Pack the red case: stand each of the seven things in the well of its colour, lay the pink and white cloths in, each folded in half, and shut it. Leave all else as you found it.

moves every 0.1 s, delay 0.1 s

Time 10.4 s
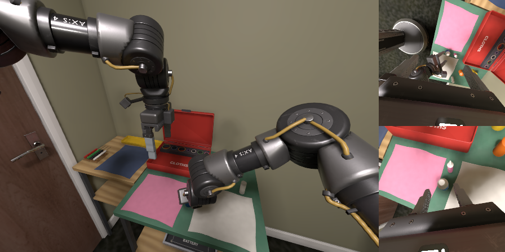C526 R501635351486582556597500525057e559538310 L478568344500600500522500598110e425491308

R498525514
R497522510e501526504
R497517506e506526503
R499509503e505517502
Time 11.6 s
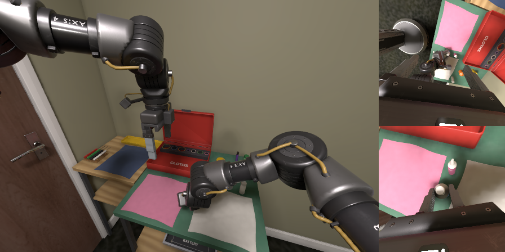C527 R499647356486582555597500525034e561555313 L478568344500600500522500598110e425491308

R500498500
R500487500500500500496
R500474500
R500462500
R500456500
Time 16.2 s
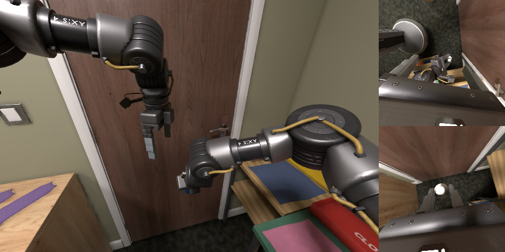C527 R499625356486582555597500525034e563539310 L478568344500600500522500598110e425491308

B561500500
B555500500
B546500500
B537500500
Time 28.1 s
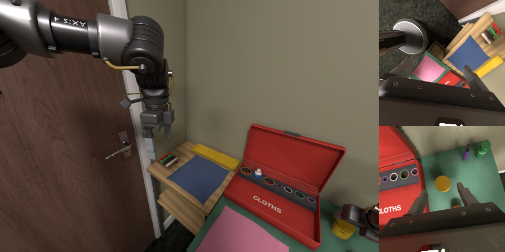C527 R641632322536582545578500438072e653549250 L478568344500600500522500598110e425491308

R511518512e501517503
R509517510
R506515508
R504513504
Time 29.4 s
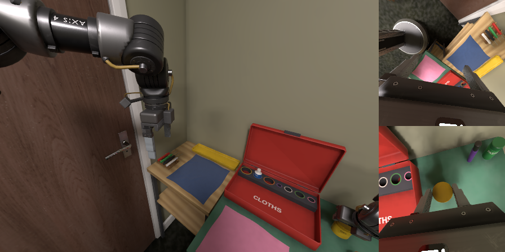C527 R646642327536582545578500438048e653556252 L478567344500600500522500598110e425491308

R500497500
R500486500500500500495
R500471500
R497458502
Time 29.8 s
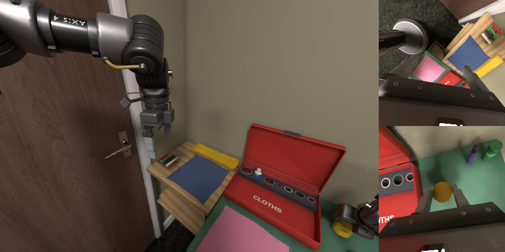C527 R646638327536582545578500438048e653555251 L478568344500600500522500598110e425491307

R494453506
R483461517
R472476528e480478537
R464489536e474482547
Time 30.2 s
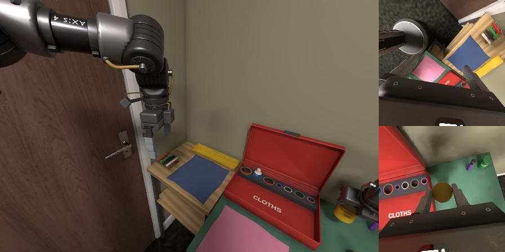C526 R641622332536582545578500438048e652547253 L478567344500600500522500598110e425491308

R462496538e471490548
R461500538e468495547
R462500537e466496544
R461499537e464496541
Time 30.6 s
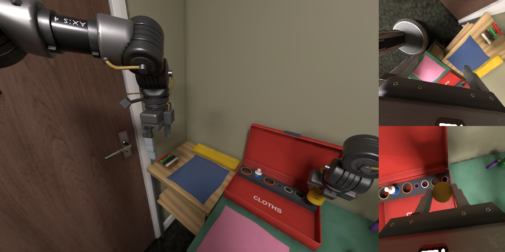C527 R626621348536582544578499437048e640542273 L478568344500600500522500598110e425491308

R461499538
R461500538
R462499537
R462499536
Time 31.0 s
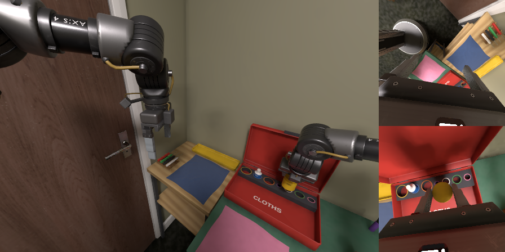C527 R609621364536582544578500437048e624542289 L478568344500600500522500598110e425491307

R462499537
R462499537
R463500537
R463502537
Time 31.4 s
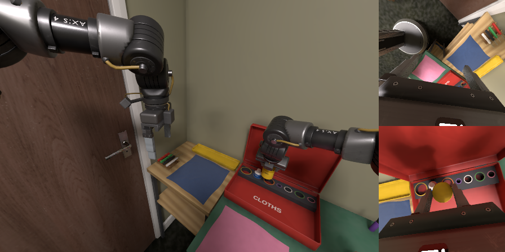C527 R593621380536582544578500437048e605544302 L478568344500600500522500598110e425491308

R465505534
R472512527
R480519519
R489523512
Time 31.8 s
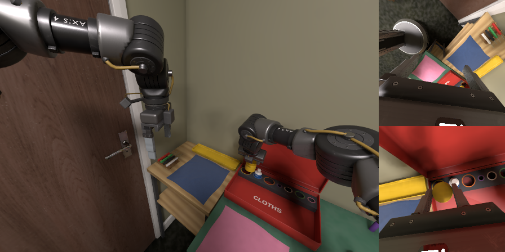C527 R580624393536582544578500437048e584550310 L478568344500600500522500598110e425491308

R494522508
R498513503
R499504501
hold
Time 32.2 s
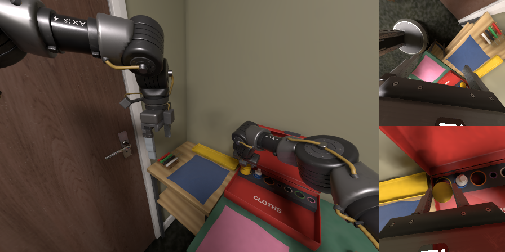C527 R577632396536582545578500438048e576557312 L478568344500600500522500598110e425491307

hold
hold
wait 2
R501500500
R502500502
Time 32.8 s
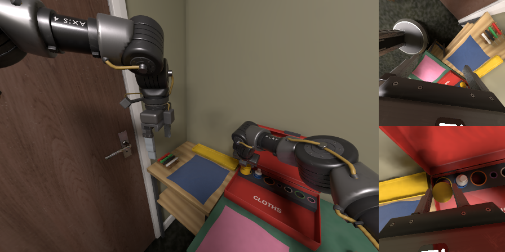C527 R577632396536582545578500438048e576557312 L478568344500600500522500598110e425491308

R503500504
R504500504
R504501504
R503501504
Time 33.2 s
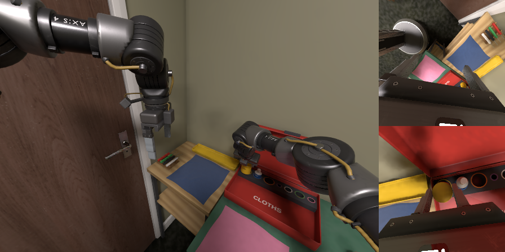C527 R579632397536582545578500437048e576558312 L478568344500600500522500598110e425491308

R503500505
R504500504
R504501504
R504501504
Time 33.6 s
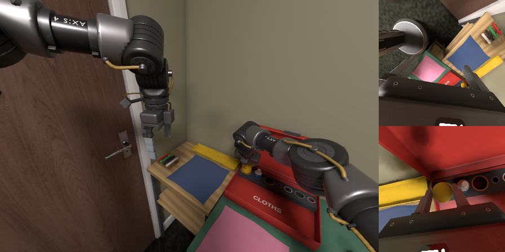C527 R580633399536582545578500438048e574560313 L478568344500600500522500598110e425491308

R503501504
R502502503
R501503502
R501504500
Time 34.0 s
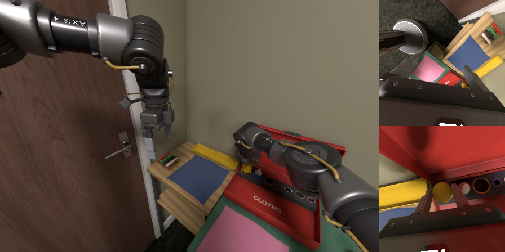C527 R582634401536582545578500438048e572562313 L478568344500600500522500598110e425491308

R501505500
R500506500
R500506500
R500505499
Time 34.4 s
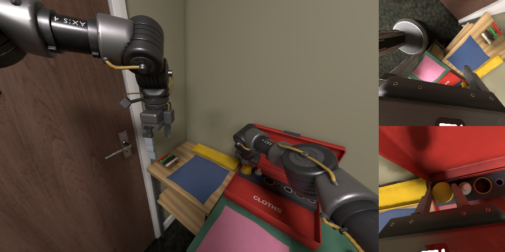C527 R582636401536582545578500437048e571563313 L478568344500600500522500598110e425491308

R500505499
R500505500
R500505500
R499505500
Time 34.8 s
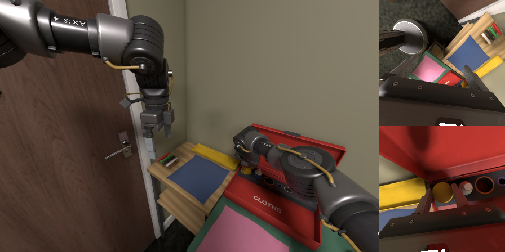C527 R582638401536582545578500438048e571565313 L478568344500600500522500598110e425491308

R499506500
R500505499
hold
hold
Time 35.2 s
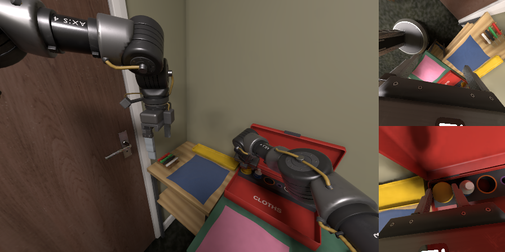C527 R582641401536582545578500438048e570567313 L478568344500600500522500598110e425491308

R500499500
hold
hold
R500500500500499500510
R500500500500499500507
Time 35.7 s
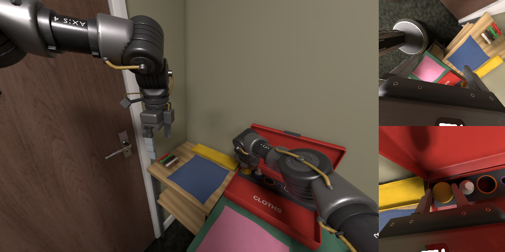C527 R582641401536582545578500438048e570567313 L478568344500600500522500598110e425491308

hold
hold
R498496498
R494486493
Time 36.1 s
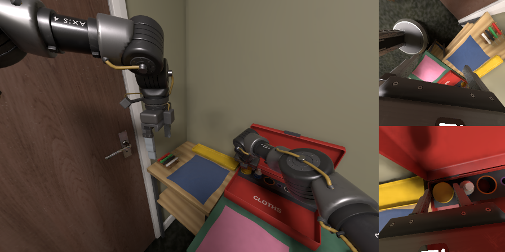C527 R582641401536582545579500438055e571567313 L478568344500600500522500598110e425491308

R491477484500500500492
R488472473e529464495
R492476464500499501500
R507487458500496501500
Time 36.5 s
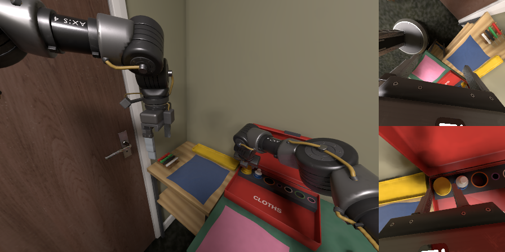C527 R578633395536582545579500438047e579557312 L478568344500600500522500598110e425491308

R521496455499495500500
R527500454499494500500
R528501454499494500500
R527501453499494500500
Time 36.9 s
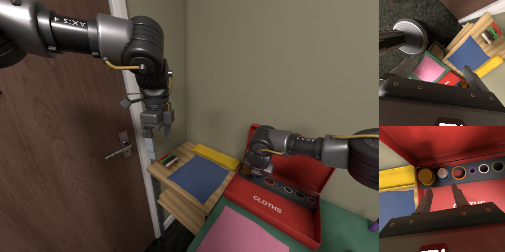C527 R584629376532582548583500444047e601549305 L478568344500600500522500598110e425491308

R526501453499494500500
R527501454500494500500e545494468
R529501454500494500500e543494465
R528501453499494501500
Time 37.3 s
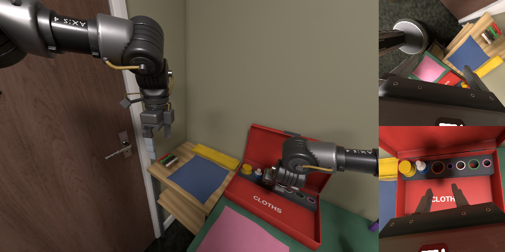C527 R595629357528581551588500452047e621546293 L478568344500600500522500598110e425491308

R527501454499494501500
R527501454499495500500
R527500455499495500500
R526500455500494500500
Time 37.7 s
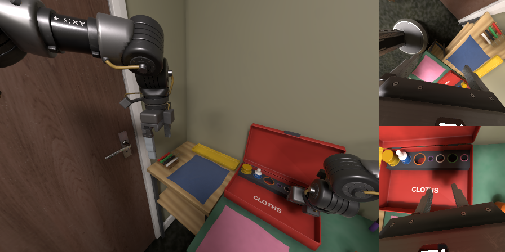C527 R606629338523582553591501459047e639546275 L478568344500600500522500598110e425491308

R526501455500494500500
R527501454500494500500
R527500454500494500500
R526500455500494500500
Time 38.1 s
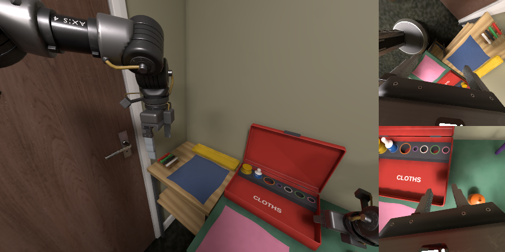C527 R618629318518582555595500467047e654551250 L478568344500600500522500598110e425491308

R526500455500494500500
R526500454499494500500
R526499455500494500500
R527500455500494500500
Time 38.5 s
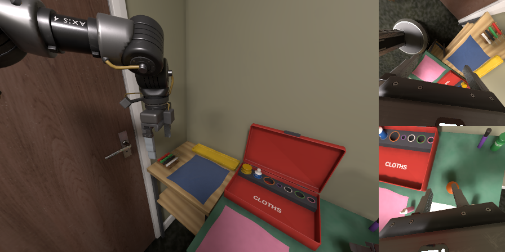C527 R629629299514582556597500476047e660560216 L478568344500600500522500598110e425491308

R525501456500494500500e481529425
R523503459500495500500e477530436
R518505465500497500500e478524449
R514508471e480519463
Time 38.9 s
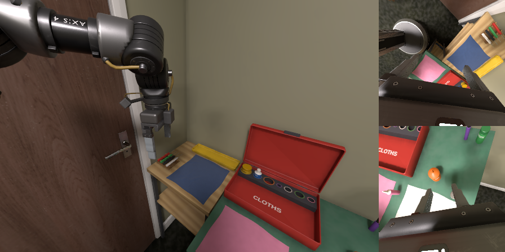C526 R639630281509582557599500484047e653572184 L478568344500600500522500598110e425491308

R509508480499499500500e486513476
R504504491e494504489
hold
R500500500
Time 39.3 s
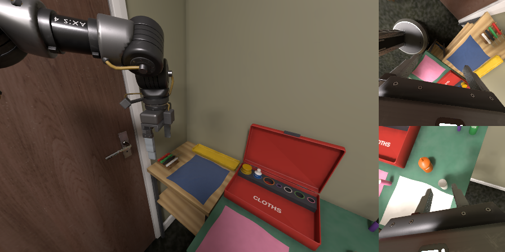C526 R644632272508582557599501486047e647578172 L478568344500600500522500598110e425491308

hold
hold
hold
hold
R502505507
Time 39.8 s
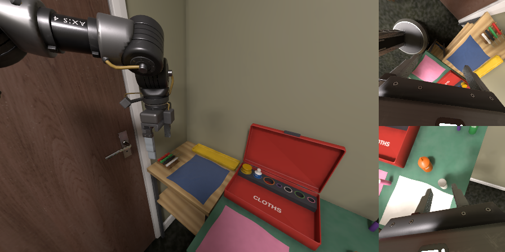C527 R644632272508582557599500486047e647577172 L478568344500600500522500598110e425491308

R503511512
R503514513500501499500
R503514511
R501513507
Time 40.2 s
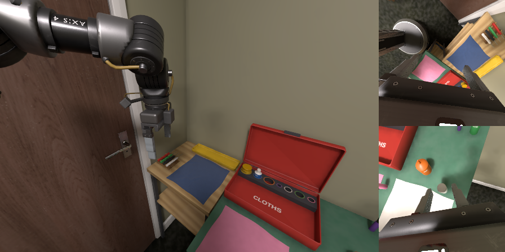C527 R645637276509582557599500485047e649576176 L478568344500600500522500598110e425491308

R501511505
R500507502
hold
hold
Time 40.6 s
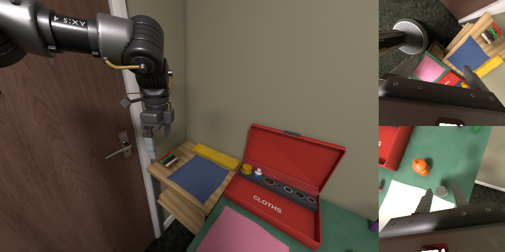C527 R645641278509582557599500485047e650576179 L478568344500600500522500598110e425491308

R500499500500500500474
hold
hold
hold
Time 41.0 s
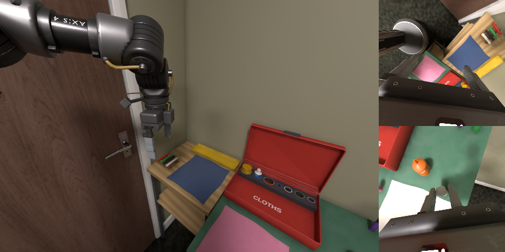C527 R645641278509582557599500485024e650576179 L478568344500600500522500598110e425491308

R500497500
R500485500e500501499
R499470501500500500496e501500502
R498457504500501500500
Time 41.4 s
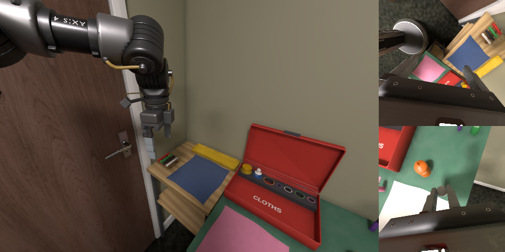C527 R645637278509582557599500485024e650576178 L478568344500600500522500598110e425491308

R496452510500502500500
R491463526500504500500
R486479542500507500500
R483492551499509500500
